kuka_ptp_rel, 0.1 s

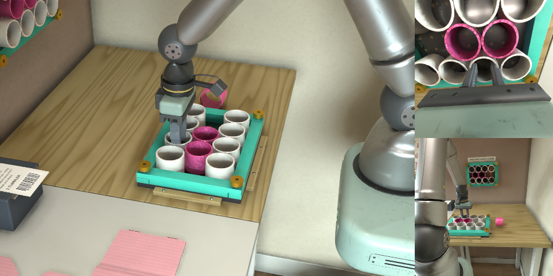R joints -4 26 -2 116 1 38 2, 489 15 51, 0 -1 -100, 0 100 -1, 27. Torso joints 477. Camera 203 1015 747, 18 -81 -55, -97 -23 3

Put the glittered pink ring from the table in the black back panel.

; hold
